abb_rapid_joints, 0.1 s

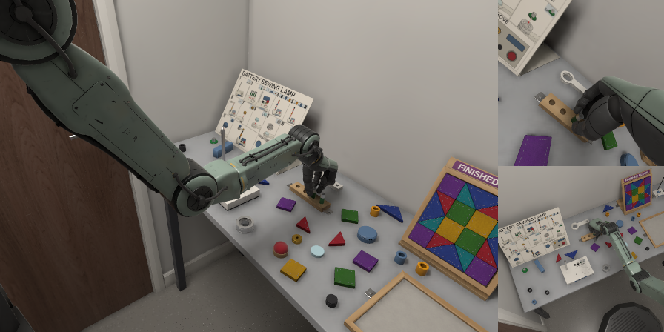R joints 12 24 72 4 -59 -6, 735 -113 53, 0 0 -100, 99 -13 0, 15, tips 19 38 149, 31 72 150, 8 72 150, -13 48 80. Torso joints 785. Base. Camera -83 -489 704, 66 52 -54, 63 -78 2
MoveAbsJ [12.5,24.2,71.8,3.8,-59.5,-6.0], vmax, fine, tool0;
g_MoveTo 15.2;
Set_thumb [19.2,37.7,148.9];
Set_index [30.8,72.0,150.1];
Set_middle [8.3,71.8,149.9];
Set_ring [-13.3,48.3,79.8];
Set_torso [784.9];
Set_base [0.0,0.0,0.0];

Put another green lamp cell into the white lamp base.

MoveAbsJ [12.5,24.2,71.4,3.8,-58.8,-5.9], vmax, fine, tool0;
g_MoveTo 6.2;
Set_thumb [19.2,42.6,148.9];
Set_index [30.8,67.7,150.1];
Set_middle [8.3,68.4,149.9];
Set_ring [-13.3,48.3,79.9];
Set_base [-0.1,0.0,0.0];
